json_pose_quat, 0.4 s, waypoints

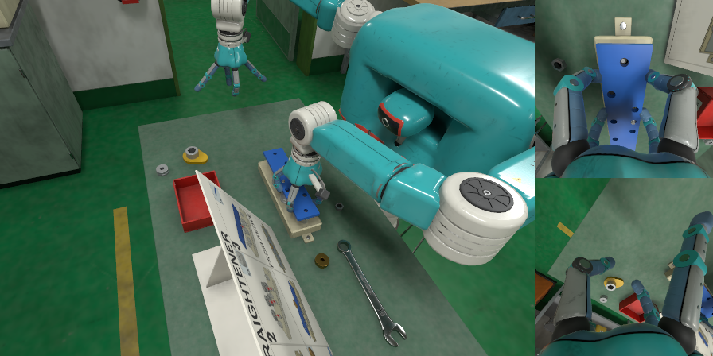R 361 -383 162, 0 -1 -100, 24 97 -1, 37, tips 0 -25 123, 94 0 111, 0 25 123, -94 0 110. L 387 -34 71, 0 -1 -100, 85 52 0, 72, tips 0 43 123, 42 0 123, 0 -43 123, -42 0 123. Base. Camera 724 286 640, -40 -53 -75, -83 56 5
{"right": {"position": [0.361, -0.383, 0.162], "rotation": [0.002, 0.120, 0.993, -0.005], "gripper": 0.037, "thumb": [0.000, -0.025, 0.123], "index": [0.094, 0.000, 0.111], "middle": [0.000, 0.025, 0.123], "ring": [-0.094, 0.000, 0.110]}, "left": {"position": [0.387, -0.034, 0.071], "rotation": [0.005, 0.490, 0.872, -0.004], "gripper": 0.072, "thumb": [0.000, 0.043, 0.123], "index": [0.042, 0.000, 0.123], "middle": [0.000, -0.043, 0.123], "ring": [-0.042, 0.000, 0.123]}, "base": [0.000, 0.000, 0.000]}

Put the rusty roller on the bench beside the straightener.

{"right": {"position": [0.364, -0.357, 0.158], "index": [0.097, 0.000, 0.107], "middle": [0.000, 0.026, 0.123], "ring": [-0.096, 0.000, 0.108]}, "left": {"position": [0.388, -0.010, 0.113], "rotation": [0.005, 0.490, 0.871, -0.005], "gripper": 0.057, "thumb": [0.000, 0.011, 0.112], "index": [-0.007, 0.000, 0.097], "middle": [0.000, 0.007, 0.097], "ring": [0.008, 0.000, 0.096]}}
